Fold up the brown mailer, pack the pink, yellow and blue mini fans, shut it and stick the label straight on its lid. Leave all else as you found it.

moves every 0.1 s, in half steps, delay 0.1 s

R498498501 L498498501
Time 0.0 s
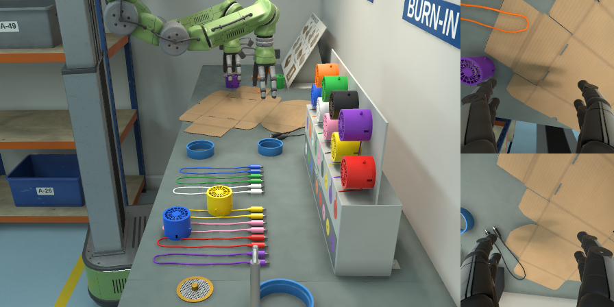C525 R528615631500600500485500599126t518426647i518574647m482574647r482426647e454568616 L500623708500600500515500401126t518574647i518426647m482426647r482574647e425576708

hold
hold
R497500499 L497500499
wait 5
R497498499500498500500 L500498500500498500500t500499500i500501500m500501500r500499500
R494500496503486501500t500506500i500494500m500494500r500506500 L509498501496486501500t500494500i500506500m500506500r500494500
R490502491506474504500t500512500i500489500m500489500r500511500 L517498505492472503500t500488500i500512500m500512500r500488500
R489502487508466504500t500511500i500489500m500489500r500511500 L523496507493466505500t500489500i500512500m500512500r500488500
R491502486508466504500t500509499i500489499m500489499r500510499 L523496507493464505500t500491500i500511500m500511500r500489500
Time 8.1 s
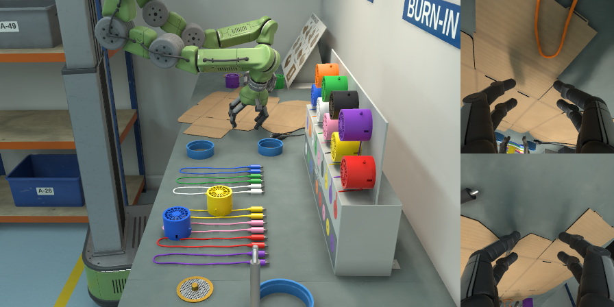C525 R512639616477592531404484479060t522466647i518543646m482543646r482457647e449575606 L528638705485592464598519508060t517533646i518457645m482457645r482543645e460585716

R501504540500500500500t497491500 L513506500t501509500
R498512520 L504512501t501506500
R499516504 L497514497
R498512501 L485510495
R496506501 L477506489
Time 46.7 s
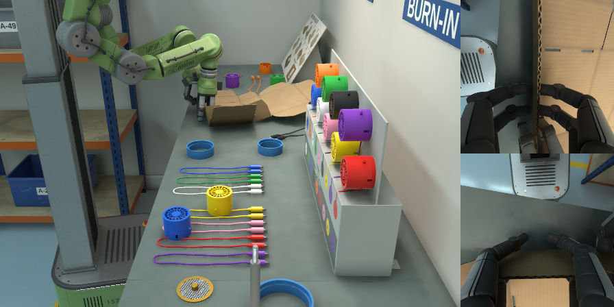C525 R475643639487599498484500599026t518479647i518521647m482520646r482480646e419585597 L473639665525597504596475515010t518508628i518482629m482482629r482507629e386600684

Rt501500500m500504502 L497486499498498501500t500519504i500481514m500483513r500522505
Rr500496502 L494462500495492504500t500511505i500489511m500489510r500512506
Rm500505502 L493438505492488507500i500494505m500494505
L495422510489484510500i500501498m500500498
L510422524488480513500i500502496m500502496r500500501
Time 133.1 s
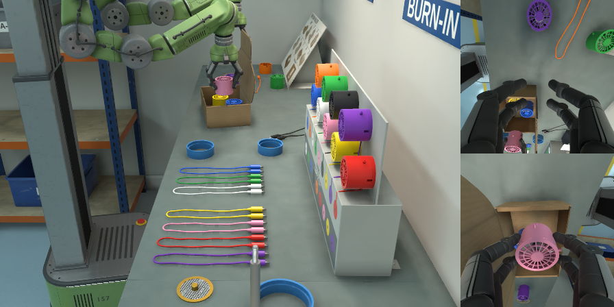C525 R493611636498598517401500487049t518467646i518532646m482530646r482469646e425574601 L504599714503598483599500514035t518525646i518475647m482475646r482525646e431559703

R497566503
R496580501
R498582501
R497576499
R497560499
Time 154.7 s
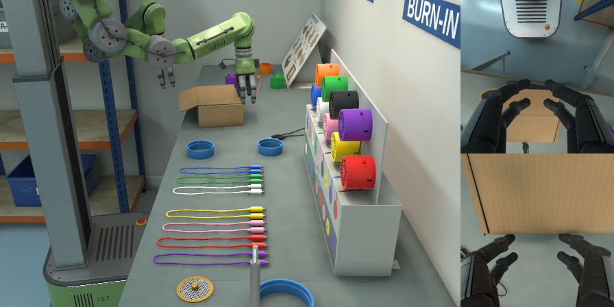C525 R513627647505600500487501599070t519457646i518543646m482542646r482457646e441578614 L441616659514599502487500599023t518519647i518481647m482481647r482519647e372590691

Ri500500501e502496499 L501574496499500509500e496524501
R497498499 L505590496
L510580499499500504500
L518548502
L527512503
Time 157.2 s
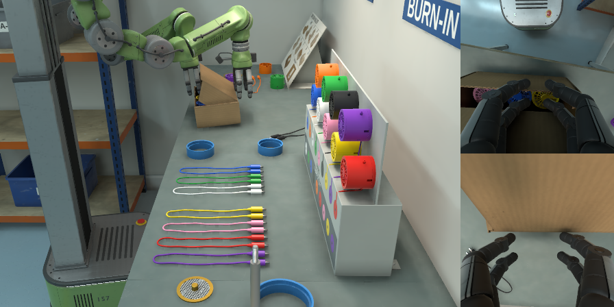C525 R509620645504600500489500599070t519457646i518544646m482542646r482457646e438577612 L465624662512599501488500599023t518519647i518481647m482481647r482519647e389592684

R419440492
R439460494 L502500499
R465484495e473468490 L504500501e506502498
R480504498e481478494 L503500501501500496500e498506501
R485514499i500499500e485494495 L497500499501500491500e486508503
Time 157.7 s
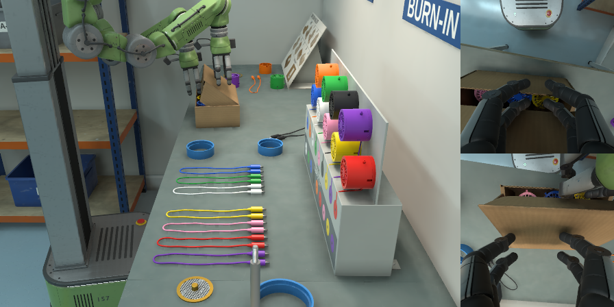C525 R492608643505600501489500599070t519457646i518544646m482542646r482457646e426574608 L464624662512599501488500599023t518519647i518481647m482481647r482519647e390592684

R484520497i500499501e488506496 L489502500502500489500m500500499
R484518497e488502496 L489498498502500487500
R485520499e490508497 L487500498502500487500e487508505
R487518500 L487500498500500489500e472504510
R491514499 L487500498e475500509
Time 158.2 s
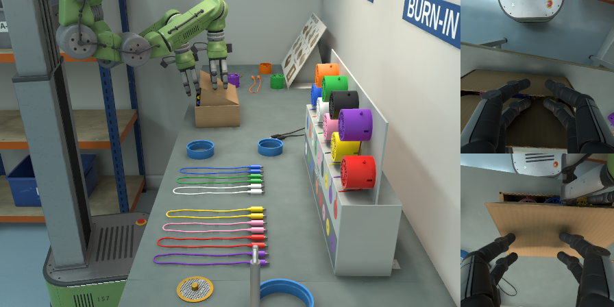C525 R488612643504600501489500599070t519457646i518543647m482542646r482457646e422574606 L463625662521598503488500599023t518519647i518481647m482481646r482519647e384595685

R496506495t500503500i500497500m500497500r500503500 L485498499t500497500i500503500m500501501r500496500e481498507
R500486481501496502500t500505500i500495500m500495500r500505500 L472492510498502501500t500495500i500505500m500503501r500494500e478500510
R504466463506492504500i500495500r500505500 L457486523496506506500t500495500i500505500r500494500
R497464448513486508500t500505500i500495500m500495500r500505500 L461490539489512512500t500495500i500505500m500505500r500494500
R487476439521482512500t500505500i500495500m500495500r500505500e489474463 L476494547483516519500t500495500i500505500m500505500r500494500e488496502
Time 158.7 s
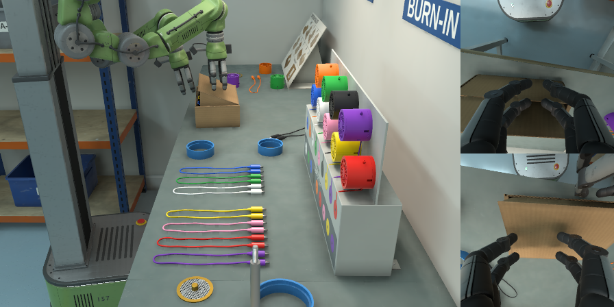C525 R488611639502600502486498599062t519462646i518540647m482539646r482461646e421573604 L457623664523597501490502599015t518515647i518485647m482483647r482514647e377594688

R480488437524478515500i500495500m500495500r500505500 L492498549479518520500t500495500i500505500m500505500r500494500
R480494437526478514500t500505500i500495500m500495500r500505500 L499502547478520522500t500495500i500506500m500505500r500494499
R481500439525478512500t500504500i500495500m500495500r500505500 L501506544478520522500t500495500i500506500m500505500r500495499
R482504443527478512500t500504500i500495500m500495500r500505500 L501508540480518522500t500495500i500506500m500505500
R482514449527478510500t500504500i500495500m500495500r500505500 L502510537481516524500m500506500r500498500
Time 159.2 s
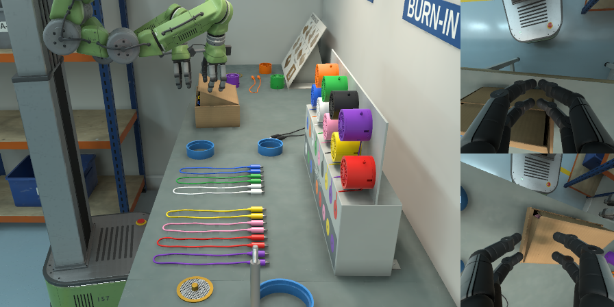C525 R484608624489597523470474592048t519468646i518533647m482532646r482468647e418568595 L454623676503598480504520598000t518508647i518492647m482490647r482506647e380590687

R485526457527480510500t500504500i500495500m500495500r500505500 L502510537481516524500t500498499i500504498m500503499r500497499
R487540462528480507500t500504500i500494500m500496500r500505500 L504510541478518521500t500495497i500508496m500506497r500493497
R489550468530480507500t500504500i500494500m500496500r500505500 L505512545476518517500t500495498i500508497m500506497r500493497
R489556470530480507500t500504500i500494500m500496500r500505500 L506512549472518510500
R491560474530482507500t500504500i500494500m500496500r500505500 L510512552470518504500
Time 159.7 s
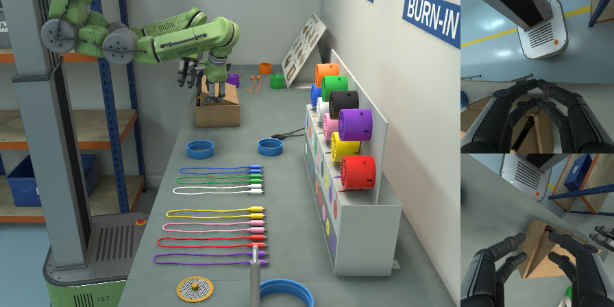C525 R480615613475586544457450575035t519474646i518525647m482526646r482475646e419568589 L455626686481591462513541590000t518506647i518494647m482492647r482505647e392578691

R488568483527484503500t500504500i500494500m500496500r500505500 L515516548468518499500
R485572495522488501500t500504500i500494500m500496500r500505500 L521520537468516494500i500507497e554474538
R485564505513494500500t500504500i500494500m500496500r500505500e505524496 L532526519469514485500t500496498e547496532
R488548513504498501500t500504500i500494499m500496500r500505500e500506500 L542530500474510480500i500506497m500505498e538520525
R491526512t500504500i500494499m500496500r500505500 L538534482484506484500r500495498
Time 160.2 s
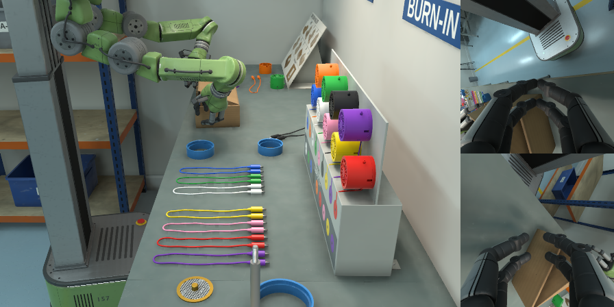C525 R477632610465574557451433556020t519481646i518517647m482520646r482482647e423574586 L460630695476577441527564572000t518506647i518494648m482492647r482505647e406571700

Rt500504500i500495500m500496500r500505500 L528530477493502492500
Rt500504500i500496500m500496500r500505500 L513520483
Rt500504500m500496500r500504500 Lt500497498
Rt500504500m500496500r500503500
Rt500504500m500496500 L497498499i500505497
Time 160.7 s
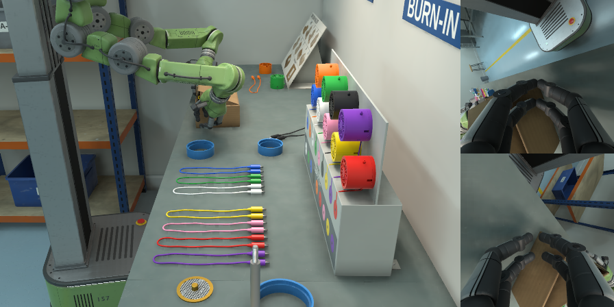C525 R476636612465574557451433556007t519487646i518510646m482514646r482489647e423574586 L467636692479574436534567566000t518506647i518494647m482492647r482505647e410576702

R498500501t500502500i500496499m500497499r500504499 L499498498
R489504506i500500501m500499500r500501500 L505498490m500504498
R481506511t500502500i500496499m500496499r500504499 L512498479r500496498
R484504514t500500501i500502501m500499501r500499501 L509498478
R493500515 L502496482t500497498
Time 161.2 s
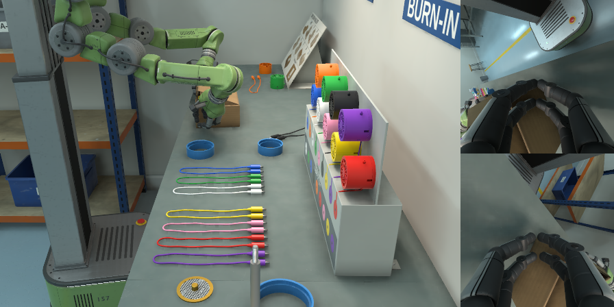C525 R475637613465574557451434556001t519490646i518508647m482510646r482492646e421574586 L468636690479574436534567566000t518506646i518494647m482492647r482505647e411577701

R500494511t500499500 L500492489
R502488506i500501500r500499500 L504486492
R510478505m500505502 L511476494i500504498
R514468504m500507502 L516468497t500498499m500500499r500494497
R518462504m500509503 L520462495
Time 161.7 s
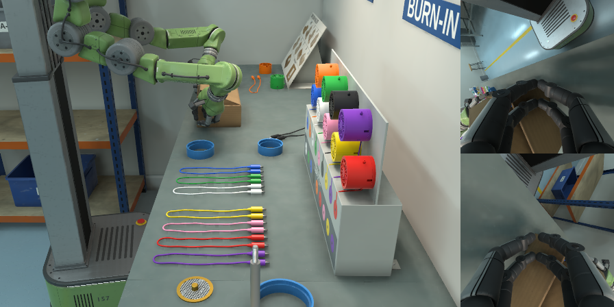C525 R475634615465574558451433556003t519490646i518509647m482504645r482490647e421574587 L470633688480574436534567566000t518506646i518494646m482496645r482508647e411576701

R521460505m500510503 L522462497m500499499r500494497
R523464505m500511503 L522464497
R523470505m500511503 L522470497
R521474505m500512503 L522474497m500498500r500494497
R518476504m500512504 L520478495
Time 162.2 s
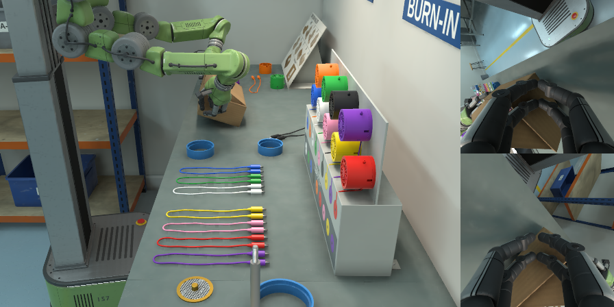C525 R481626615465574558451433556003t519490646i518509647m482506645r482490647e426570587 L476625688480574436534567566000t518507646i518494646m482497644r482508647e416571702

R518478504m500512504 L518480496
R519480506m500512504 L518480496m500497501r500495498
R519482506m500512503 L520482495
R517484507 L517484494
R510488505 L509490495m500496501
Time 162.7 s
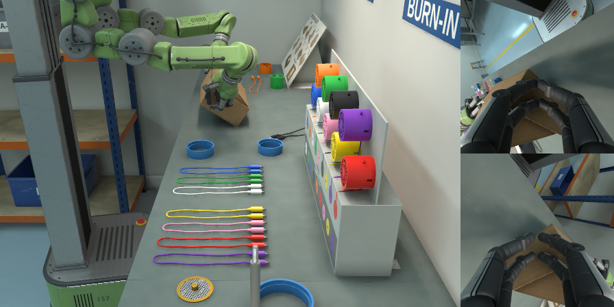C525 R487621615465574558451433556003t519490646i518509647m482508646r482490647e432567586 L482620689480574436534567566000t518507646i518494646m482497643r482509647e422568703

Rm500512503
Rm500512503
R496498506m500512503
Lr500495498
R499500504500498500500 L497502492
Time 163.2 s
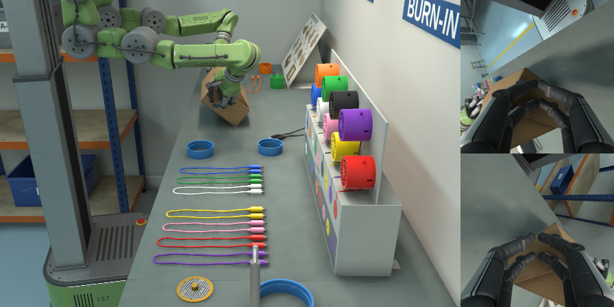C525 R488620615465574558451433556003t519490646i518509647m482509646r482490647e433566586 L483619689480574436534567566000t518507646i518494646m482497643r482509647e423567703

R504504499500496500500m500512503e513508500 L495506487500498500500e503502497
R510510492500494500500 L493510481500494500500m500495502
R517514488500490500500 L491518474502492499500m500495502
R519520483498488501500 L488524466503490501500m500495502r500496498
R521528480498488501500 L488530460501488502500
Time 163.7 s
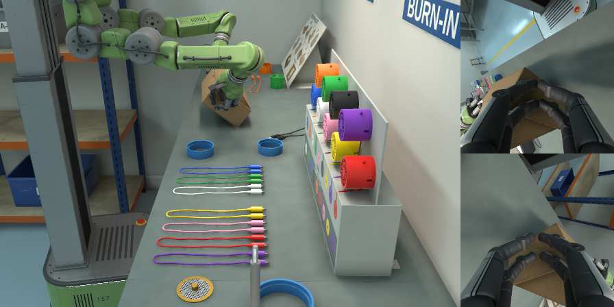C525 R490622613463574556449433554003t519490646i518509647m482511647r482490647e437566585 L483620687483574435532567567000t518507646i518494646m482497643r482509647e421569702

R520534478498488501500 L488534460501488502500
R520536478499488498500m500509503 L488538460501488502500
R517536481499488498500 L489538463502490499500m500494502
R512536485497490499500m500508503 L491536467502492499500
R505532490498492501500 L490534472500494500500i500503499
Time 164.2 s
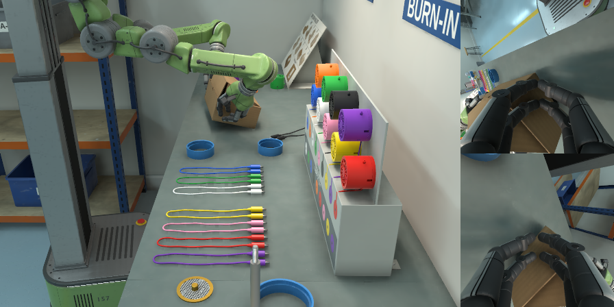C525 R496630606457574552443433548003t519490646i518509647m482511647r482490647e448565583 L481629679490574433524567570000t518507646i518494646m482498643r482510647e413579698

R500528494 L488528479
R496524499m500509503 L489522487m500493502
R492518503 L492516490
R492510501 L494508496
R495504498 L494502502r500496498
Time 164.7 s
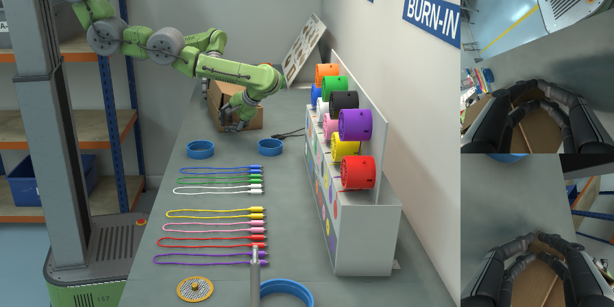C525 R497636603455574551442433546003t519490646i518509647m482509647r482490647e452566582 L479636675492574433522567571000t518507646i518494646m482498642r482510647e409591696

R497502491 L495498510
R500500481 L494498519
R504484475t500495500i500505500m500510501r500495500 L493492522506496498500t500499499
R505458479t500491500i500510500m500505498r500491500 L488480513513488495500t500502499i500499499m500497501r500501500
R509436488495500498500m500501497r500491500 L486470503519480493500t500505500i500494500m500496501r500506501
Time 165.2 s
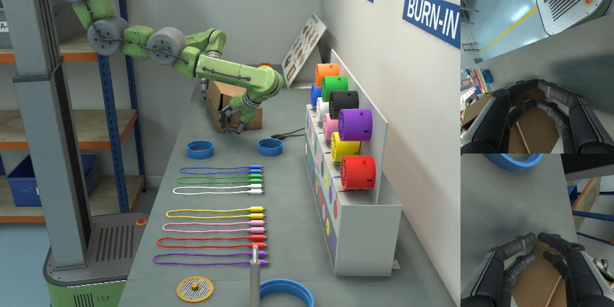C525 R498636600455574551442433546004t519489646i518510647m482519649r482490647e453565580 L478636678492574434522566572000t518507646i518494646m482491644r482507645e409591697

R517420500488506496500 L484466497518478492500t500506501i500493501m500496502r500507502
R528424514482510496500m500498499 L485466499518478492500t500504501r500505502
R535444528477516493500 L487466498518478492500t500501501i500498501m500499501r500501501
R540464537472518493500 L489468500518476490500t500499500m500501500
R541474539471520491500 L489468498515476488500i500501500
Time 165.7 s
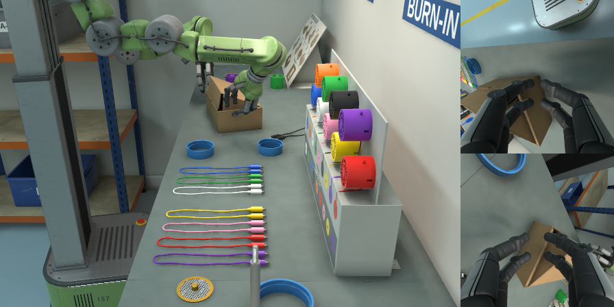C525 R504620601462581544443442558021t519481646i518519647m482519647r482481647e452557583 L475628678510584447511552585010t518513646i518488647m482487646r482513647e397594692

R539474539473520488500 L487468498515476488500t500499500r500499500
R530476543475522488500 L484468497513478489500t500499500m500501500
R518478545475522488500 L484468497512478487500
R505482549475522488500 L486468496512476485500t500499500i500501500r500499500
R493486551474522486500 L489474500511480488500t500499500i500502499m500501500
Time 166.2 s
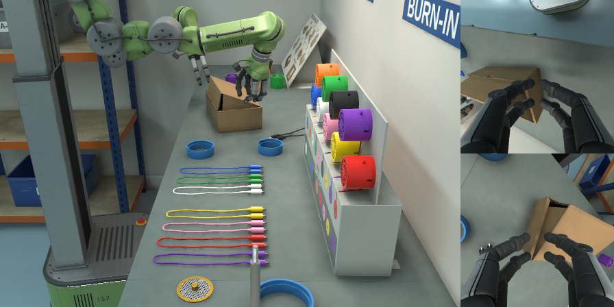C525 R514614611477593528452464580022t519481646i518519647m482519647r482481647e451560592 L473620678529588463497539592007t518511646i518488647m482488646r482512647e385595689

R481488555476524485500 L494484500
R474488558478524485500 L498494501501498497500
R472488559480524484500 L500500500
R472490554480522484500
R475492549482520485500
